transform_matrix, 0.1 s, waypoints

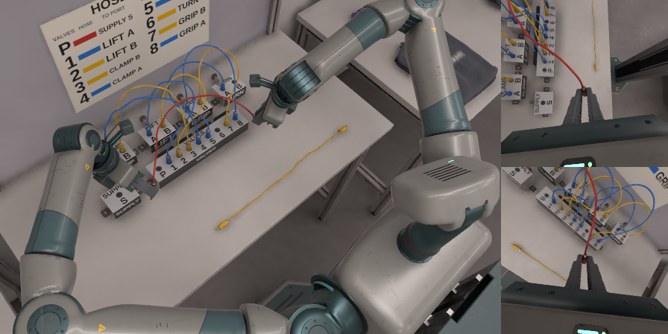R 561 -104 1074, 38 -1 -92, 49 -85 21, 13. L 565 256 1072, -21 -37 -90, -95 -13 28, 13. Base. Camera 91 460 2038, 33 -39 -86, -66 -74 9
right matrix: 0.782 0.490 0.385 0.561 0.534 -0.846 -0.006 -0.104 0.322 0.210 -0.923 1.074; gripper: 0.013
left matrix: 0.221 -0.952 -0.213 0.565 -0.919 -0.130 -0.372 0.256 0.327 0.278 -0.903 1.072; gripper: 0.013
base: 0.000 0.000 0.000

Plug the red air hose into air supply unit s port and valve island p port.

right matrix: 0.769 0.325 0.550 0.602 0.346 -0.936 0.069 -0.010 0.537 0.137 -0.832 1.074; gripper: 0.000
left matrix: 0.224 -0.972 -0.065 0.611 -0.821 -0.153 -0.549 0.257 0.524 0.176 -0.833 1.073; gripper: 0.000
base: 0.001 -0.001 -0.001
